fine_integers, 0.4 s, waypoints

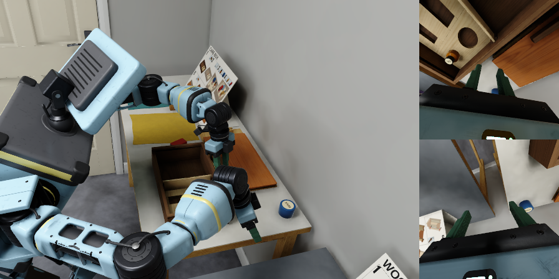R 668 -241 139, 43 -1 -90, 2 100 0, 86. L 635 41 130, 13 -15 -98, 77 64 0, 34. Base. Camera 364 -877 920, 19 80 -58, 98 -18 7
66834,-24113,13909,225,26967,-96,8564,63460,4058,13044,12540,26835,-1187,3440,0,0,0

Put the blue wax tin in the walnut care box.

66931,-24036,13853,223,26978,-118,8564,63559,4143,12958,12537,26832,-1216,3440,5574,5848,775
